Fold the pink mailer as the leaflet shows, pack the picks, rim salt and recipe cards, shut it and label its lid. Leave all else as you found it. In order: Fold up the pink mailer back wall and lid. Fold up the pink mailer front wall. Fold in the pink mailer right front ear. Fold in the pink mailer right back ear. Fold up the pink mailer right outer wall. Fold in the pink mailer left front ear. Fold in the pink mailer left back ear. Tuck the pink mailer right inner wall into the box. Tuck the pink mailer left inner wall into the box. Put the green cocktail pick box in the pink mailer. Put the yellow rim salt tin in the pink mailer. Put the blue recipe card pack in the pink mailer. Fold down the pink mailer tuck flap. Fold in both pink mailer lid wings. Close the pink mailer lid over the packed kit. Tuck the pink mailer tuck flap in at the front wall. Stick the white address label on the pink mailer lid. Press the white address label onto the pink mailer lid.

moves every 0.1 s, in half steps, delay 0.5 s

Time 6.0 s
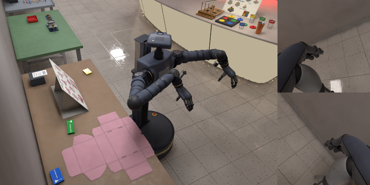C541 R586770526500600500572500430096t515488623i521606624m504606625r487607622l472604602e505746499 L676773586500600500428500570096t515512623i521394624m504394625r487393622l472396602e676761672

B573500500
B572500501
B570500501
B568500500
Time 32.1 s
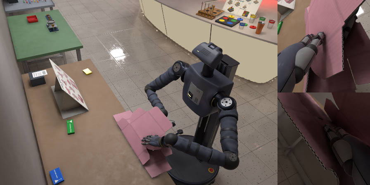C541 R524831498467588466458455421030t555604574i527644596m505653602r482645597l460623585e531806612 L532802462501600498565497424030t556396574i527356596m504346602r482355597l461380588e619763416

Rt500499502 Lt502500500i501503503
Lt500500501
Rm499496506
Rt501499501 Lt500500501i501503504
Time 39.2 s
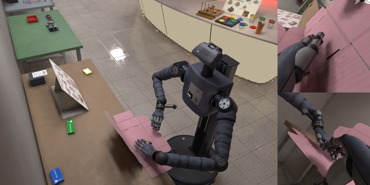C541 R538813514482571432481429432081t515497625i521592626m504594625r487597622l472597606e547800643 L518826469480596520544528415030t556396574i527356597m504346602r482355597l461379588e613784427

R488448494505500498500t497502500 Li501504505m502504505
R483450489508500497500t497504501 Lt499500500m503504505
R479452485510500498500t496506501 L505512498t499500501i502505505
R470460480514498498500t496507501 Lt499500502i502505506m503505506
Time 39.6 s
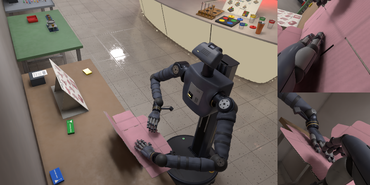C541 R532811511482571432481430432084t517496624i521595625m504595625r487597622l472597606e540798640 L517829469478595522544530415033t556396574i526353593m503343598r481355596l461379588e613785427

R463466475517498497500t496508501 Li502506507m504506507r502501501
R458474472518500496500t496508501 Lt500501502i503505506m504507508
R456482471519500494500t497508501 Lt501501501i503506507l500501500
R456492471519498494500 Li502507508m504508508
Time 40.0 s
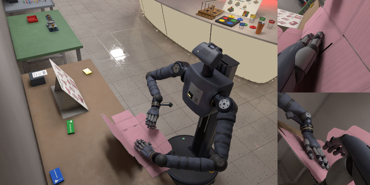C541 R529801509482574435479433429088t517493623i521595625m504596625r487597622l472597606e529791636 L517828469478595523545531416033t555396573i526353593m503344598r482355597l461379588e613785427

R454498472518500496500t497508501e459458461 Li502507508m504508508
R457506474517500497500t496509501 Li502508508m504508508r501501501l499496495
R459514475517500497500 Lt500500499i502508508
R463518477517502497500t495509501 Lm504508508r500501501
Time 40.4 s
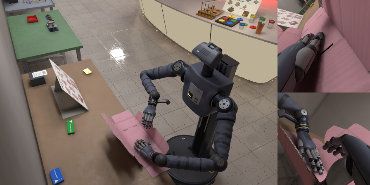C541 R521796505485582444478442422086t515495624i521596625m504596625r487597622l472597606e517782628 L517829469478595523545530416032t555396575i526354594m503344599r482355597l461379588e613785427

R465522480515502497500 Li503508508m504508508
R476516486510502498500 Lm505508509
R488506494504500500500t494507501 Li503508509r499500500
hold
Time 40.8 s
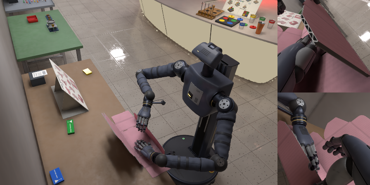C541 R513797499488589455476454415084t516497624i521596625m504596625r487597622l472597606e510776619 L517828470478595523545531416031t556397575i526356595m503346600r483355598l461381590e613785427

Lr499499499
Rt495505500
Rt495504500
hold
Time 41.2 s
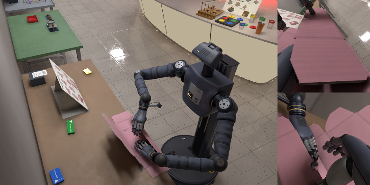C541 R508800496490593464473462411082t516499625i521596625m504596625r487597622l472597606e508774615 L517828470478595523545531416031t556397574i527356596m504346601r483356598l461379588e613785427

Rt495503500
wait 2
Rt495502499
hold
Rt495501499
hold
Lm505508509
Rt496501500
hold
R498502504 Li502508508m505507507
R515492519496500503500t496500500
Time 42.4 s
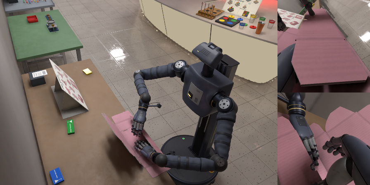C541 R508800496490593464473462411082t515499624i521596625m504596625r487597622l472597606e508774615 L517828470478595523545531416031t556397574i527356597m504346602r482355597l461379588e613785427

R536480536494502504500
R545484548496506500500
R545496552500508500500 Lm504508508
R540512554503510499500t500499500 Ll500501500
R532522552505512498500t502499500 Li501508508
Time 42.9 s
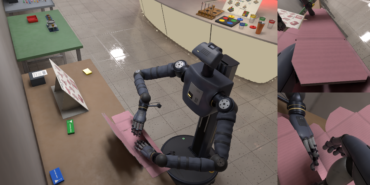C541 R508799497489593464473462411081t514499624i521596625m504596625r487597622l472597606e508774616 L517828470478595523545531416030t556397574i527356597m505346602r482355597l461379588e613785427

R519516534505510498500t504499500
R508506511 Ll499496495
hold
hold
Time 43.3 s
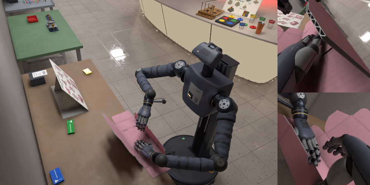C541 R517797507487592462470460414082t511499624i521596625m504596625r487597622l472597606e513776626 L517828470478595523545531416030t556397574i527357597m505346602r482355597l461379588e613785427

hold
Li501508507
R488506514504504497500e500484513
R468516540512512495500
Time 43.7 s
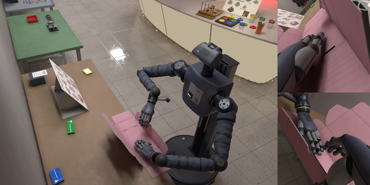C541 R521799513485592465464462415083t514498624i521596625m504596625r487597622l472597606e515777628 L517828470478595523545531416030t556397574i527357597m505347602r482355597l461381591e613785427

R451522561515520492500 Li501509509
R445522564516526490500
R445522560516528490500 Li501509509
R446522553514530489500
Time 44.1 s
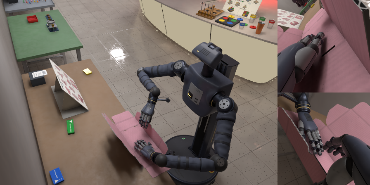C541 R520800514486593466463463415083t515498624i521596625m504596625r487597622l472597606e514776629 L517828470478595523545531416030t556397574i527357597m505347602r482355597l461379588e613785427

R443518536511526492500
R440512508506514496500
R441506479503506499500
R447504462 Lm504507507
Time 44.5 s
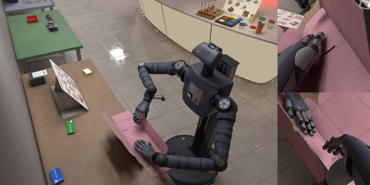C541 R509805528487597480446476419083t515498624i521596625m504596625r487597622l472597606e517770638 L517828470478595523545531416030t556397574i527357597m505347602r482355597l461379588e613785427

R459502452e475506452
R474498444
R490500439503504499500
R503504441507510495500t501502500 Li501508509
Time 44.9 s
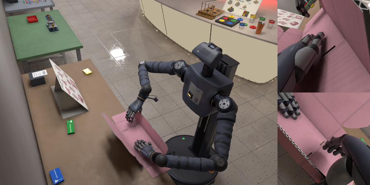C541 R497808531489598486436482425084t515497624i521596625m504596625r487597622l472597606e516770637 L517828470478595523545531416030t556397574i527357597m505347602r482355597l461379588e613785427

R510506449510518489500t501502501
R513510462512524486500t502502501 Li501507508m503507507
R513510471514528485500
R513510475515528483500 Li501506507
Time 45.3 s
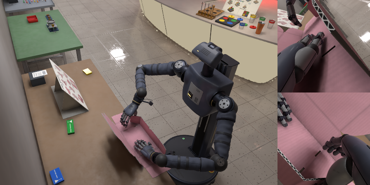C541 R491808520489599487435483426084t514497624i521596625m504596625r487597622l472597606e511772625 L517828470478595523545531416030t556397574i527357597m505347602r482355597l461379588e613785427

R512508481513524487500
R507504490 Li501507507
R495502509503504499500t502499500
R479500537
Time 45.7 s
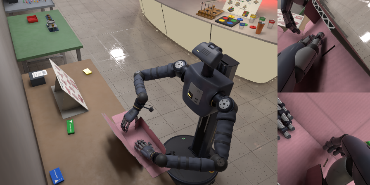C541 R493809512498600497423496437082t514499625i521596625m504596625r487597622l472597606e507775609 L517828470478595523545531416030t556397574i527357597m504347602r482355597l461379588e613785427

R467498555 Li501506506
R462498562t501498499e505482565 Li501507507
R458498561t500498499 Ll500501500
R455496562 Li501508507
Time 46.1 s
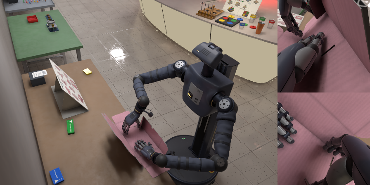C541 R495810511504600503416505445081t515500625i521596625m504596625r487597622l472597606e507776603 L517828469478595523545531416030t556397574i527356597m504347602r482355597l461379588e613785427

R452496563t499500500
R452496563 Ll499496495
R442492544502498496500
R420488507506492492500 Li501506507
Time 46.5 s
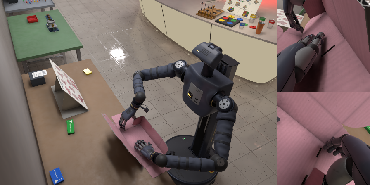C541 R487810523504600503416505445083t516498624i521596625m504596625r487597622l472597606e508772616 L517828470478595523545531416030t556397574i527356597m504347602r482355597l461379588e613785427

R418484467508490488500 Li501506507
R446488443508494488500
R488494449506500492500e478488437 Li501508508
R531500475504504496500e493496478 Li501508508
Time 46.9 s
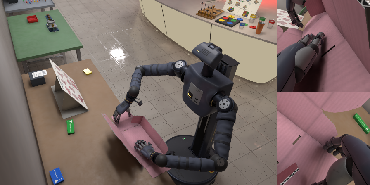C541 R476809536505600503417506445083t515498624i521596625m504596625r487597622l472597606e510769626 L517828470478595523545531416030t556397574i527357597m504347602r482355597l461380589e613785427

R556504499e504504511
R564506515 Li501508508
R564506515
R566508502
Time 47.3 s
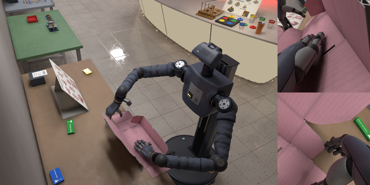C541 R465806527513599509420516442083t515498624i521596625m504596625r487597622l472597606e505767612 L517828469478595523545531416031t556397574i527356596m504346601r482355597l461380588e613785427

R561506482i500499501
R551502461
R543502446499502502500
R537504440496506507500i501499500 Li501507508
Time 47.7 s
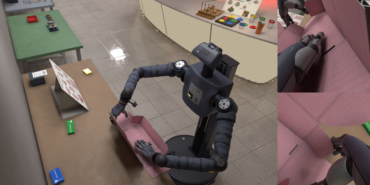C541 R478807529513599509419516443083t515498624i521596625m504596625r487597622l472597606e506768617 L517828470478595523545531416030t556397574i527357597m504347602r482355597l461379588e613785427

R534508441494510512500
R533510440490512515500 Lm503507508
R527508451491510513500i501501500 Li501507507
R514504473495506506500 Li501507508
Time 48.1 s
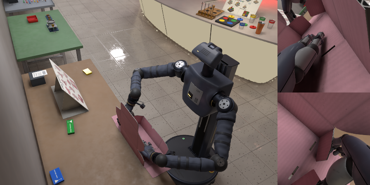C541 R489807523513599509418515444083t515498624i520596626m504596625r487597622l472597606e506770612 L517828470478595523545531416030t556397574i527357597m504347602r482355597l461379588e613785427

Li501507507m503507507
Ri501502499 Lm503506507
Rt502499500
hold
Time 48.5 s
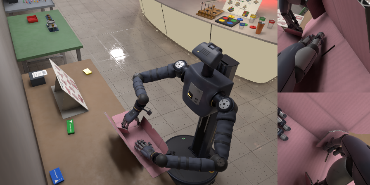C541 R496809511504600502413504450082t514498624i521594626m504596625r487597622l472597606e506775602 L517828469478595523545531416030t556397574i527356597m504346602r482355597l460379588e613785427

Ri500502500 Li501506505m503510510
Ri500502500 Li501506505m503506505
Li501505504
Rt502499500 Li501505503m503505504
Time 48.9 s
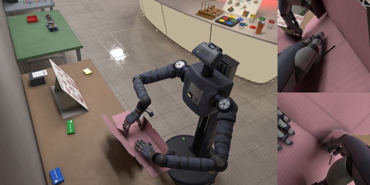C541 R496809510503600501413503451082t514498624i522595625m504596625r487597622l472597606e506775601 L517828469477594524544532416030t556397574i527358598m504347603r482355597l460379588e613785427

hold
Ri499502500 Li501505503m503505505
Ll500501500
R499502497t501499500 Li501506504
